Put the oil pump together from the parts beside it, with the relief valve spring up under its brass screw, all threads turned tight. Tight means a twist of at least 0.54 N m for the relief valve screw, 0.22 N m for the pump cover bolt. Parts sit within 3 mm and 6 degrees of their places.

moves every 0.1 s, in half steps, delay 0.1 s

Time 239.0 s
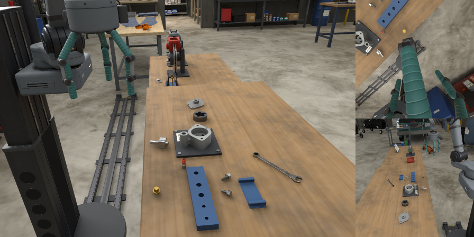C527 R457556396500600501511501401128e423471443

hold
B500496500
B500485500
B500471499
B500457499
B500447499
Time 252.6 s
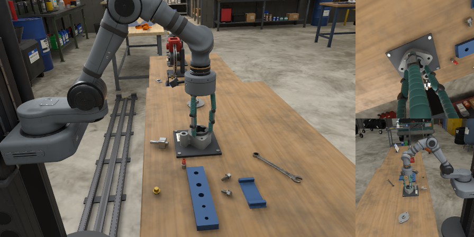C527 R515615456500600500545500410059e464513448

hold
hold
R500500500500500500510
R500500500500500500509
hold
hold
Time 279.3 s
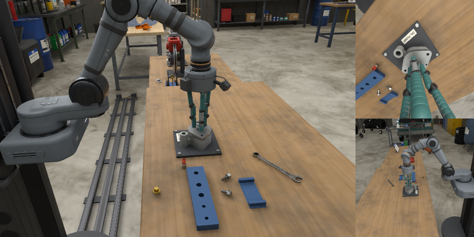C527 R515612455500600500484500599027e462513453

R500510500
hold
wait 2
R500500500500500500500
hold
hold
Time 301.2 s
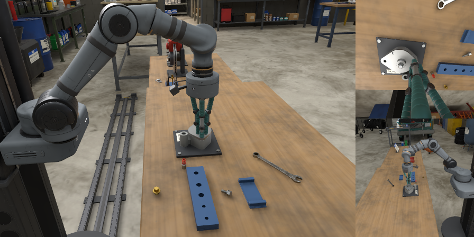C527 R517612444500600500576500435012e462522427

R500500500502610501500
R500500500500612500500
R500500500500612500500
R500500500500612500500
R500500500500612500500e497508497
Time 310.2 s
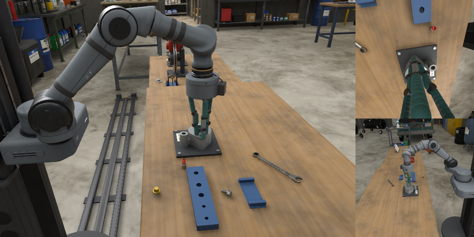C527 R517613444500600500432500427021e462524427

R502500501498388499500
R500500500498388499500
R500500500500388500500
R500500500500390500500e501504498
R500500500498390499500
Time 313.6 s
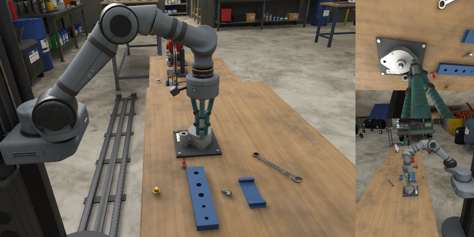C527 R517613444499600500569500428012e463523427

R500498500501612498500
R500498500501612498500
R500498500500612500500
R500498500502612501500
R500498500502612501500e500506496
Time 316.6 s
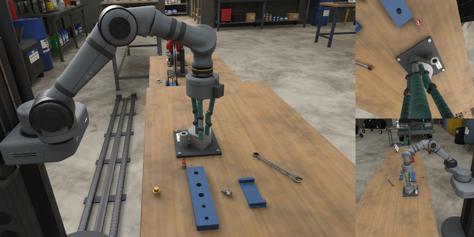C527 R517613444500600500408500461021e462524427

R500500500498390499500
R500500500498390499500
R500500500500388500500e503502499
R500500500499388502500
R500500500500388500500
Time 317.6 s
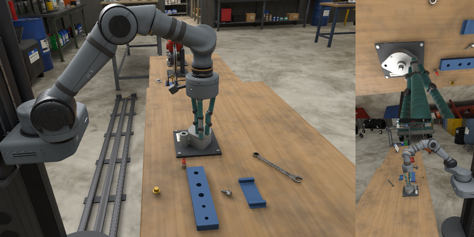C527 R517613444500600500580500439021e462523427

R500500500498388499500
R499500502498388499500
R500500500500390500500
R501500498499402502500
R500500500497420501479
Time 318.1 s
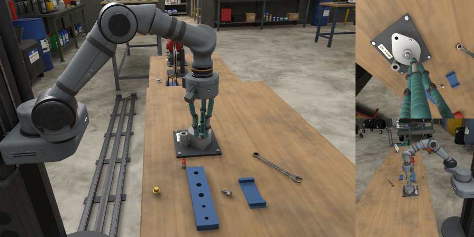C527 R517613444500600501593500537021e462522427

R499500502498452499500
R500500500500480500500
hold
R500500500
hold
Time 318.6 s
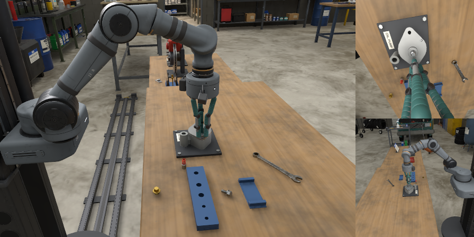C527 R517613444500600500577500564013e463522428

hold
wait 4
R500502500
hold
hold
R500502500500526500500e497506497
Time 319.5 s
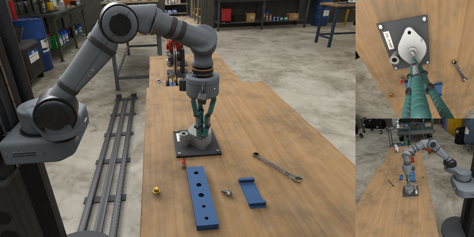C527 R517613444500600500577500563012e463522427

R500502500500556500500
R500502500500584500500
R500502500500602500500
R500502500502610501500
R500502500502612501500
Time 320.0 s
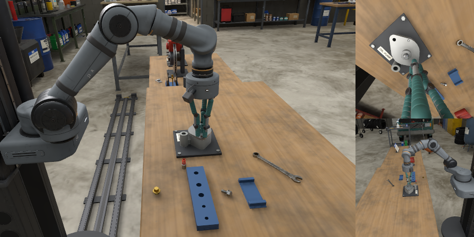C527 R517613444500600500599500511012e462522427

R500502500500612500500e498504499
R500502500500612500500
R500502500502612501500
R500502500502612501500
R500502500500612500500e497508497
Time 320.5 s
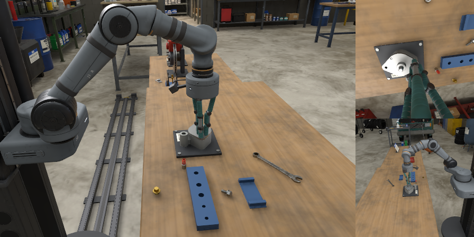C527 R517613444500600500559500420012e463523427

R500502500500612500500
R500502500503612499500
R500502500503608499500
R500502500500592500500
R500502500500574500500
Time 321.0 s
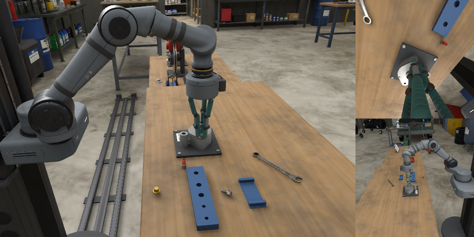C527 R517613444500600500461500408012e462524427

R500502500500556500500
R500502500500544500500
R500502500500540500500
R500502500502540501500
R500502500502540501500
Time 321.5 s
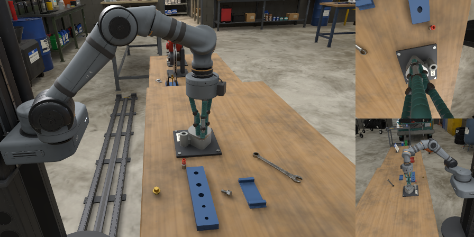C527 R517613444500600500420500440012e462523427

R500502500500540500500
R500502500500538500500
R500502500500538500500
R500502500500540500500
R500502500500540500500
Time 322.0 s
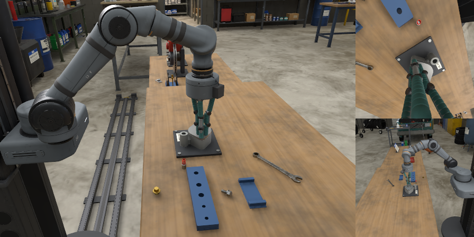C527 R517613444500600500404500474012e462523427

R500502500500538500500e499510497
R500502500500538500500
R500502500500540500500
R500502500502542501500
R500500500502542501500
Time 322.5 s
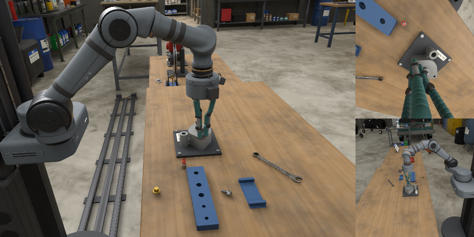C527 R517613444500600500401500513012e462525426

R500500500500540500500
R500500500500496500500
hold
hold
hold
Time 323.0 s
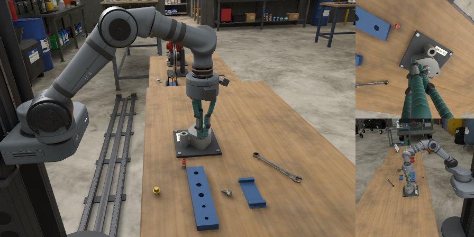C527 R517613444500600500403500523012e462524426

hold
R500500500500500500510
R500500500500500500509
hold
hold
hold
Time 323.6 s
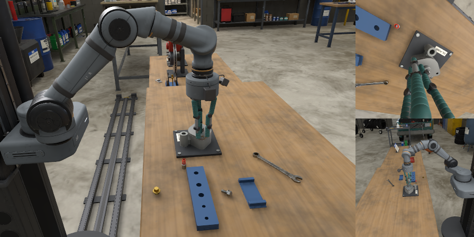C527 R517613444500600500403500523021e462524426

R500492500
R500484500
R502476496500502500500
R502472490499504502521
R508476471499508502500
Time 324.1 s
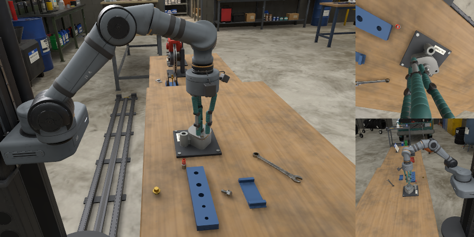C527 R517609444500600500403500524021e462523426

R515486452501512503500
R522498429502518505500
R527508414501524507500
R529514404501526507500
R530514402502526505500
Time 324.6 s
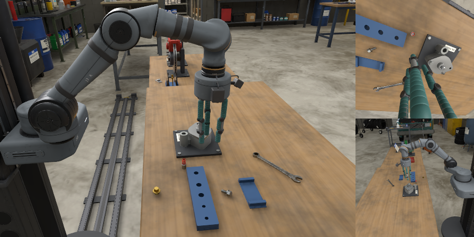C527 R522607427496600502408495539042e466525419

R528514401504526506500
R530514402504526506500
R532516403502528505500
R531516404502526505500
R524518419503522503500
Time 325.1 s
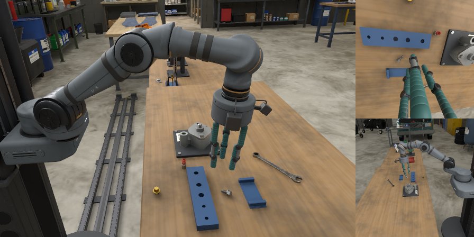C527 R529611400491599507421488560042e477534406

R518524440501516503500
R510524467
R505520489498502499500
R503512499
R500504500
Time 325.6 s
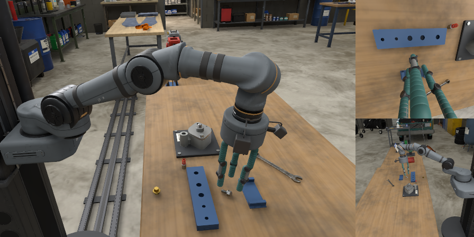C527 R532617389490599510428486568042e484545399

hold
hold
R503506497500500500484
R507512494
R510522491
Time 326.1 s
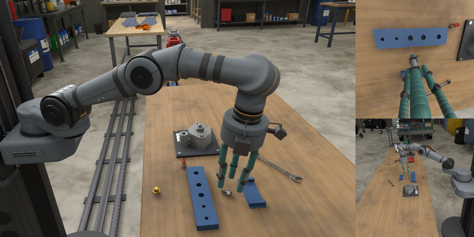C527 R533618389490599509428486568039e484545399

R509530489500498500500
R508530492
R503526497e499516493
R500520500
R498512499501500498484
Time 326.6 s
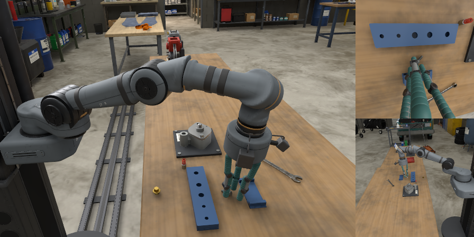C527 R535625387490599509427486567026e486551398

R500508500
R500504500500500500500
hold
hold
hold
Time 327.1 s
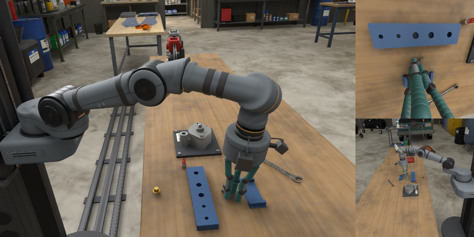C527 R534626387490599509427486567017e485551397

hold
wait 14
R500500500
R500490500
R499474502
R499442508497502497500
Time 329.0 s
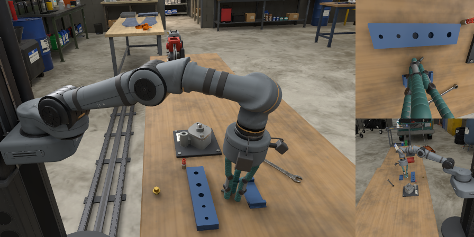C527 R534626387490599509427486567017e485551398

R497420516492502492500
R492428529485504485500
R489448541480508480500
R488460552477510477500
R488468562471512472500
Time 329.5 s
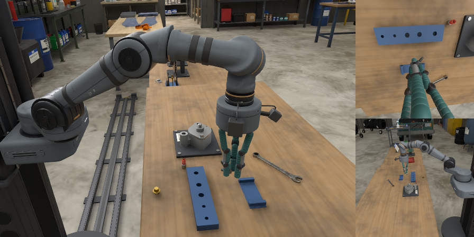C527 R533610393501600499429501570017e475534403

R483476573466514468500
R479476587461516465500
R477474597455518463500
R481476594458518466500
R484482581464520473500e493532586
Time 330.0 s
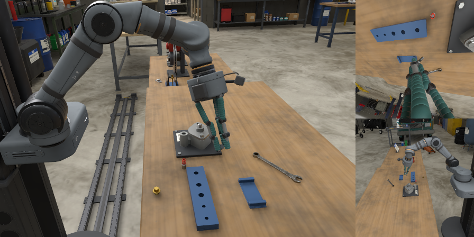C527 R529602413528589464445546570017e454520422

R485486570468522479500
R479490578467526481500
R474492595466532483500e531602618
R470500603467538486500e550600631
R470506598470540489500
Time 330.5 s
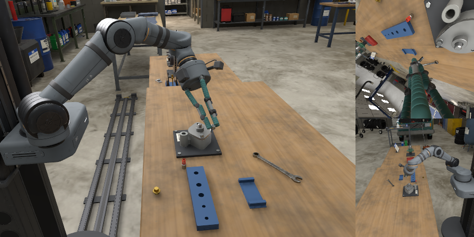C527 R524597435533565432472576559017e456536448

R472508588473538492500
R473506582478534495500
R473506576479532497500
R477512568481528498500
R481524564483524499500
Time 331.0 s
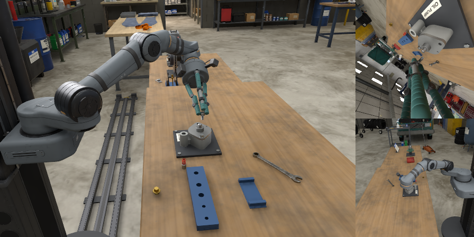C527 R517598458510545411495589544017e472549482

R484530547487518499500
R492534523
R498526504
R500514496
hold
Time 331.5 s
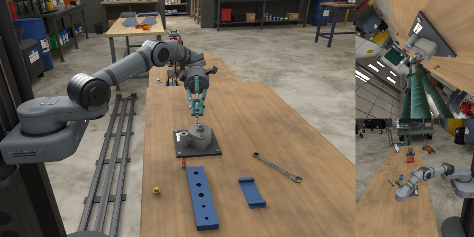C527 R514605468498536407501593536017e477559497

hold
hold
hold
hold
hold
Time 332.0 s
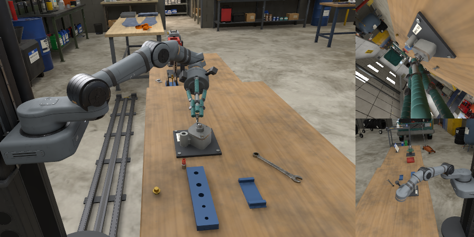C527 R514606468498536407501593536017e477559497

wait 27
R502504501
R503508499
R503510499
R502510501
R500510500
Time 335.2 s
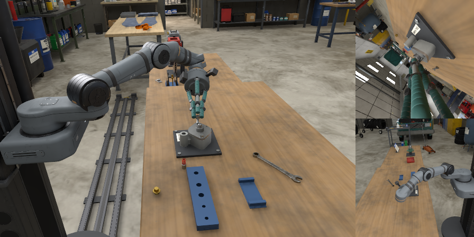C527 R514607468498536407501593536017e477560497

R500512500
R500512500
R500512500
R500510500
R500508500
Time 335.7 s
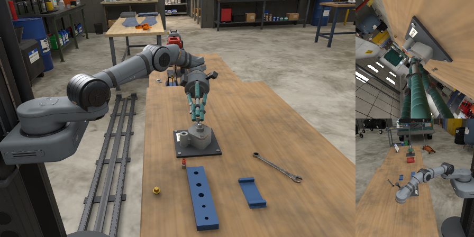C527 R514610468498536407501593536017e477563497

hold
hold
hold
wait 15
R500500500500500500510
R500500500500500500507
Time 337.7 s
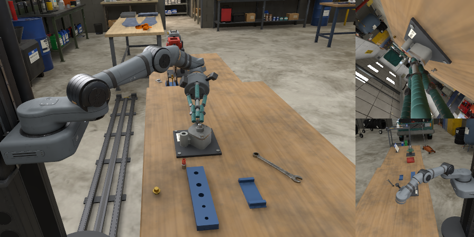C527 R514611468498536407501593536017e477564497

hold
hold
R501498503
R499492506
R500480509
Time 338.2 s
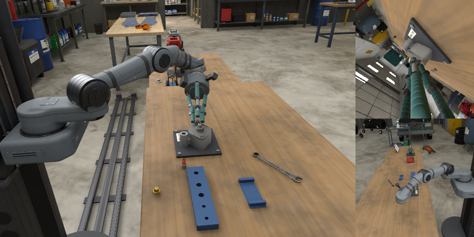C527 R514611468498536407501593536024e477564497

R500470511500498500500
R500468509506492501497
R504474502514480502500
R505482493523470503500
R503490493528464506500
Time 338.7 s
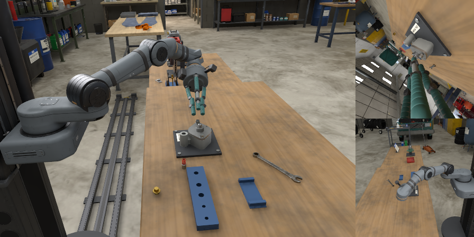C527 R515604471505541409497591541021e474557495

R502496496532460507500
R503500499535454511500
R502502496537448516500
R500502496539444521500
R499500497538440528500
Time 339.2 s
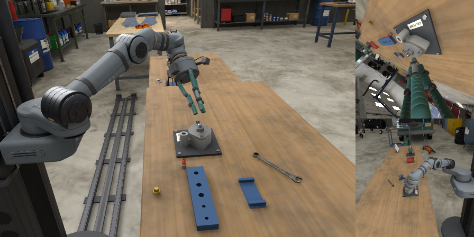C527 R516603469533567433469574560021e458548470

R500500500538436532500
R500500500534436537500
R497498497530436541500
R498500495524434545500
R498500490518432545500
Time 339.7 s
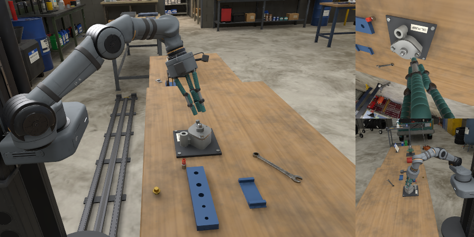C527 R515603469532593480420538546021e447536444

R497500492509430543500
R496502494504426537500
R496504498500418526500
R497504497498412514500
R497502497498406505500
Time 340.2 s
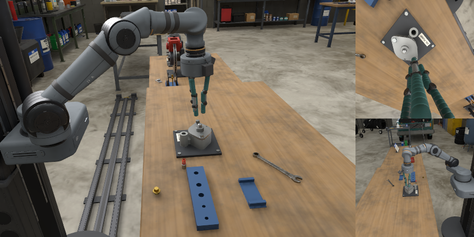C527 R514604467502600500401502483021e461532438

R498502499498402499500
R500504500498400499500
R501504498498402499500e500500500
R502504501500402500500
R500504500500400500500
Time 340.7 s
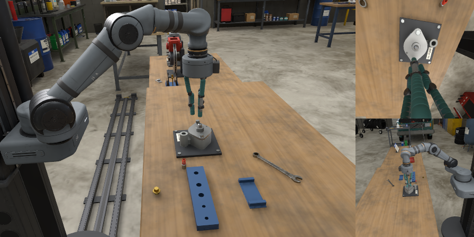C527 R514604467500600500452500412021e462530438

R500504500500402500500
R500504500500402500500
R500504500498402499500
R500504500498402499500
R500502500500400500500e502498501
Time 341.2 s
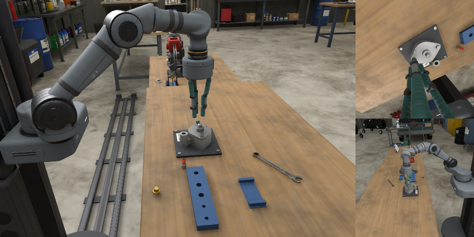C527 R514606467500600500541500409021e462527438

R500502500500402500500
R500504500498402499500
R500504500498402499500
R500504500498402499500
R500504500500402500500e504500502
